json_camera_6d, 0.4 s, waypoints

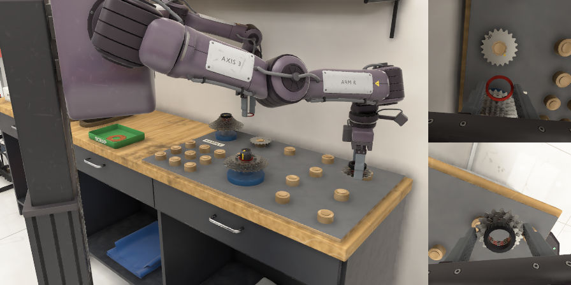R 375 68 1046, 2 93 36, -27 35 -90, 73. L 131 -116 1521, 1 93 35, -59 29 -75, 43. Base. Camera 1355, -2 -93 -36
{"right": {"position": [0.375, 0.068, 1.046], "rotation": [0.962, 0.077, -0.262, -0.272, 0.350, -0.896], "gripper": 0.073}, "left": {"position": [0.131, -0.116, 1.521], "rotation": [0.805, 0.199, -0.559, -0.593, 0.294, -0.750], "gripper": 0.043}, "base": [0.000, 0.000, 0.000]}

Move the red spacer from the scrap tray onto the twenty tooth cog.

{"right": {"position": [0.375, 0.068, 1.046], "rotation": [0.962, 0.077, -0.262, -0.272, 0.350, -0.896], "gripper": 0.063}, "left": {"position": [0.176, -0.083, 1.508], "rotation": [0.750, 0.227, -0.622, -0.662, 0.281, -0.695], "gripper": 0.033}, "base": [0.000, 0.000, 0.000]}
